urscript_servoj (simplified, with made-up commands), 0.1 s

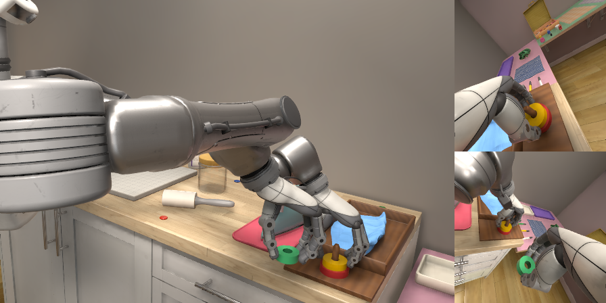R joints 83 81 -76 110 -109 61 -125, 612 -288 133, 1 0 -100, 100 0 1, 32, tips 14 25 134, 25 74 135, 7 73 135, -11 67 132. L joints 86 13 -79 65 59 -55 50, 767 -167 47, 1 -1 -100, -87 49 -1, 47, tips 13 -17 134, 25 -81 136, 6 -79 136, -11 -72 131. Torso joints 711. Base. Camera 384 -895 471, 17 95 -25, 99 -16 5
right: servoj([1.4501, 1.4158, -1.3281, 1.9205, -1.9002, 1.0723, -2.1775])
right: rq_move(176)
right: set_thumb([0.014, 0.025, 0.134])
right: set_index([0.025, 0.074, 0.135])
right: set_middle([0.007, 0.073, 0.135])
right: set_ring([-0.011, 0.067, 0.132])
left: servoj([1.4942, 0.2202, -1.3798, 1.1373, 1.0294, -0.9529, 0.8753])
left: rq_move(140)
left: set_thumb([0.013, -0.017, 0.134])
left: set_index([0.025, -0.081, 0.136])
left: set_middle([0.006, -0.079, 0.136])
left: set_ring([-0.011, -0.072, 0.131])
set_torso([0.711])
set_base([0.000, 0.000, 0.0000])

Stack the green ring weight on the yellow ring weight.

right: servoj([1.4679, 1.2975, -1.3241, 1.8051, -1.9138, 1.0947, -2.1835])
right: rq_move(213)
right: set_thumb([0.015, 0.049, 0.127])
right: set_index([0.023, 0.057, 0.130])
right: set_middle([0.006, 0.065, 0.133])
left: servoj([1.5083, 0.2294, -1.3669, 1.1514, 1.0408, -0.9716, 0.8718])
left: rq_move(132)
left: set_thumb([0.013, -0.015, 0.134])
left: set_index([0.025, -0.083, 0.136])
left: set_middle([0.006, -0.082, 0.136])
left: set_ring([-0.011, -0.075, 0.131])
set_base([0.000, 0.000, -0.0004])
